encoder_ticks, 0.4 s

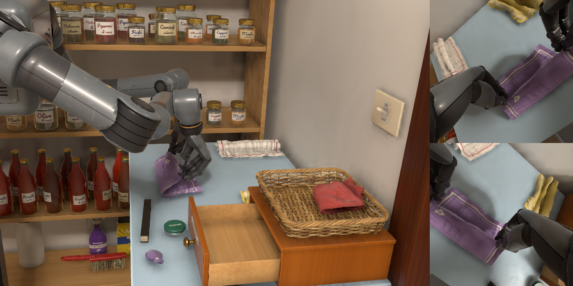R joints 56 29 -76 98 53 -76 77, 473 57 72, -48 4 -87, 87 11 -48, 0, tips 15 41 124, 24 51 125, 6 51 126, -13 48 121. L joints 7 37 -21 112 39 -93 31, 459 238 70, -50 -6 -87, -87 6 49, 0, tips 14 -40 125, 24 -51 125, 6 -52 126, -13 -48 121. Torso joints 689. Base. Camera 342 -1144 630, 17 92 -36, 99 -16 4
2685,2375,1183,3166,2656,1182,2924,0,15,41,124,24,51,125,6,51,126,-13,48,121,2132,2468,1812,3326,2486,986,2405,0,14,-40,125,24,-51,125,6,-52,126,-13,-48,121,689,0,0,2048

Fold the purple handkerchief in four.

2704,2330,1183,3051,2728,1196,2860,0,18,55,120,23,43,122,6,45,123,-13,48,121,2194,2448,1786,3223,2509,977,2388,0,18,-56,119,23,-42,122,6,-47,123,-13,-49,121,689,0,0,2048
